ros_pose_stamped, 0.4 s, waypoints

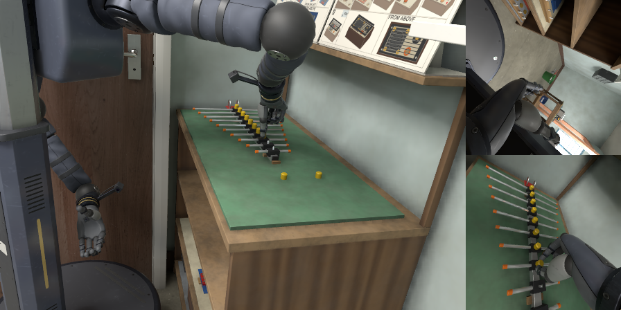R 444 -347 858, 0 0 -100, 94 34 0, 4, tips 15 34 124, 16 59 125, 7 45 62, -10 42 56, -22 42 51. L 0 -103 621, -67 -57 48, 5 61 79, 96, tips 15 12 123, 21 -106 124, 4 -106 125, -13 -107 122, -28 -104 102. Base. Camera -488 -865 1217, 77 51 -38, 58 -81 9
right_pose: {position: {x: 0.4438, y: -0.3469, z: 0.8578}, orientation: {x: -0.573, y: -0.819, z: 0.000, w: 0.002}}
right_gripper: {position: 0.0035}
right_thumb: {thumb_x: 0.0153, thumb_y: 0.0336, thumb_z: 0.1245}
right_index: {index_x: 0.0162, index_y: 0.0594, index_z: 0.1252}
right_middle: {middle_x: 0.0069, middle_y: 0.0450, middle_z: 0.0624}
right_ring: {ring_x: -0.0097, ring_y: 0.0422, ring_z: 0.0561}
right_little: {little_x: -0.0220, little_y: 0.0418, little_z: 0.0510}
left_pose: {position: {x: -0.0004, y: -0.1032, z: 0.6210}, orientation: {x: 0.403, y: -0.312, z: -0.178, w: 0.842}}
left_gripper: {position: 0.0960}
left_thumb: {thumb_x: 0.0150, thumb_y: 0.0120, thumb_z: 0.1231}
left_index: {index_x: 0.0211, index_y: -0.1057, index_z: 0.1242}
left_middle: {middle_x: 0.0040, middle_y: -0.1062, middle_z: 0.1253}
left_ring: {ring_x: -0.0126, ring_y: -0.1069, ring_z: 0.1215}
left_little: {little_x: -0.0281, little_y: -0.1044, little_z: 0.1022}
base: {forward: 0.0000, left: 0.0000, turn_left: 0.000}

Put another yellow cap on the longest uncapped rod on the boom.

right_pose: {position: {x: 0.4438, y: -0.3471, z: 0.8586}, orientation: {x: -0.573, y: -0.819, z: 0.000, w: 0.002}}
right_gripper: {position: 0.0028}
right_thumb: {thumb_x: 0.0154, thumb_y: 0.0326, thumb_z: 0.1244}
right_index: {index_x: 0.0161, index_y: 0.0605, index_z: 0.1252}
right_middle: {middle_x: 0.0069, middle_y: 0.0450, middle_z: 0.0623}
right_ring: {ring_x: -0.0097, ring_y: 0.0414, ring_z: 0.0561}
right_little: {little_x: -0.0215, little_y: 0.0413, little_z: 0.0513}
left_pose: {position: {x: -0.0003, y: -0.1032, z: 0.6210}, orientation: {x: 0.403, y: -0.312, z: -0.178, w: 0.842}}
